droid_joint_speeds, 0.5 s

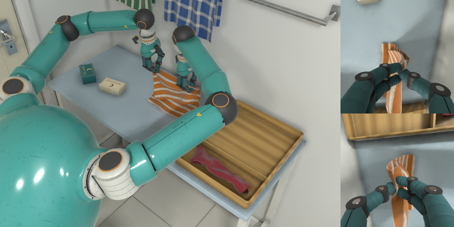R joints 130 53 -72 87 -87 96 65, 591 -85 168, 20 -1 -98, -98 1 -20, 0, tips 0 -11 145, 12 6 146, -12 6 145. L joints 129 54 -70 88 -88 96 64, 590 88 168, 20 -1 -98, 98 0 20, 0, tips 0 12 144, 12 -1 145, -12 0 145. Torso joints 309. Base. Camera -224 -683 966, 56 47 -68, 65 -76 1

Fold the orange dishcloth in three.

[0.05, -0.02, 0.00, -0.09, -0.10, -0.04, -0.07, 1.00, 0.000, 0.000, 0.000, 0.000, 0.000, 0.000, 0.000, 0.000, 0.000, 0.06, -0.03, -0.01, -0.07, -0.13, -0.03, -0.05, 1.00, 0.000, 0.000, 0.000, 0.000, 0.000, 0.000, 0.000, 0.000, 0.000, 0.000, 0.000, 0.000, 0.000]
